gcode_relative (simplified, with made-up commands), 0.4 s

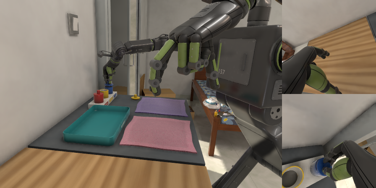R 455 -574 99, -1 -1 -100, 34 -94 0, 7, tips 15 33 125, 24 56 125, 6 56 126, -10 43 56, -22 42 51. L 422 252 269, 0 0 -100, -100 0 0, 96, tips 15 12 123, 24 -105 124, 6 -106 125, -10 -40 66, -21 -39 60. Base. Camera 596 548 346, -28 -92 -28, -96 29 2

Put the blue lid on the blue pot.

T1 G91 G1 X1.5 Y-0.1 Z-9.8 A-1.3 B-1.0 C0.0 S0.0
